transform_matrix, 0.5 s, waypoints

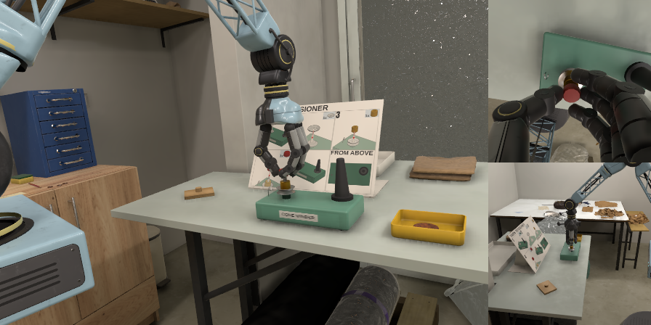R 699 3 130, 1 0 -100, 35 -94 0, 22, tips 0 -21 175, 30 10 175, 0 24 179, -30 9 175. Camera 42 -577 321, 66 73 -19, 72 -68 -10
matrix: 0.936 0.351 0.006 0.699 0.351 -0.936 -0.003 0.003 0.004 0.005 -1.000 0.130; gripper: 0.022; thumb: 0.000 -0.021 0.175; index: 0.030 0.010 0.175; middle: 0.000 0.024 0.179; ring: -0.030 0.009 0.175

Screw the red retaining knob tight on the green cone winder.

matrix: 0.896 -0.444 0.007 0.700 -0.444 -0.896 0.002 0.002 0.005 -0.005 -1.000 0.130; gripper: 0.007; thumb: 0.000 -0.008 0.171; middle: 0.000 0.008 0.173; ring: -0.030 0.010 0.175
